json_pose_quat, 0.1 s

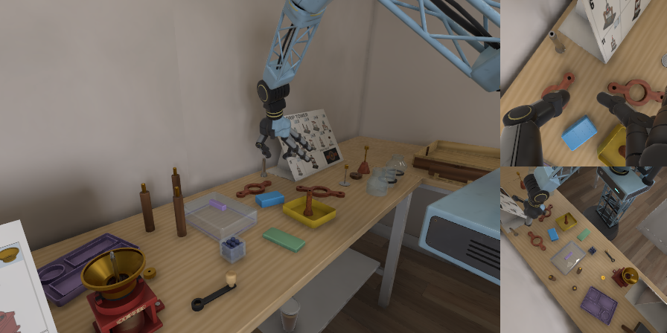R 797 49 155, 27 -29 -92, -73 -68 0, 44, tips 0 -35 176, 30 125 157, 0 32 178, -30 122 160. Camera 0 687 467, 79 -51 -34, -54 -84 -1
{"arm": {"position": [0.797, 0.049, 0.155], "rotation": [0.080, 0.898, -0.393, 0.183], "gripper": 0.044, "thumb": [0.000, -0.035, 0.176], "index": [0.030, 0.125, 0.157], "middle": [0.000, 0.032, 0.178], "ring": [-0.030, 0.122, 0.160]}}

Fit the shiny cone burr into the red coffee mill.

{"arm": {"position": [0.844, 0.042, 0.154], "rotation": [0.107, 0.842, -0.487, 0.206], "index": [0.030, 0.124, 0.157], "ring": [-0.030, 0.126, 0.156]}}
